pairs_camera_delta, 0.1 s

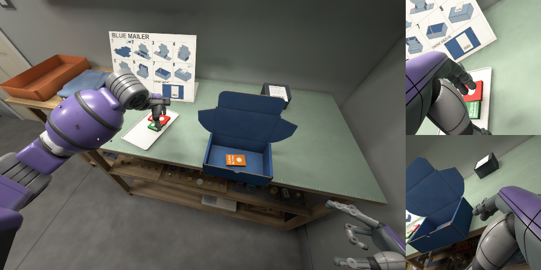R 304 220 359, -88 -3 48, 36 -72 60, 96, tips 15 -12 123, 24 106 124, 6 107 125, -10 40 66. L -154 -57 574, 1 65 76, 0 76 -65, 66, tips 15 -7 125, 21 -87 125, 4 -87 126, -13 -88 122. Base. Head 13 50. Camera 518, 0 -64 -77

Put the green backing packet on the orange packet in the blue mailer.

R: thumb thumb_x=+0 thumb_y=+0 thumb_z=+0 index index_x=+0 index_y=+0 index_z=+0 middle middle_x=+0 middle_y=-1 middle_z=+0 ring ring_x=+0 ring_y=+0 ring_z=+1 | L: position x=-8 y=-7 z=+7 rotation rx=+0.0 ry=-6.2 rz=-6.6 grip=+1 thumb thumb_x=+0 thumb_y=+0 thumb_z=+0 index index_x=+0 index_y=-1 index_z=+0 ring ring_x=+0 ring_y=+0 ring_z=+0 | base forward=+0 left=+0 turn_left=+0.0 | head pan=-0.1 tilt=+0.0
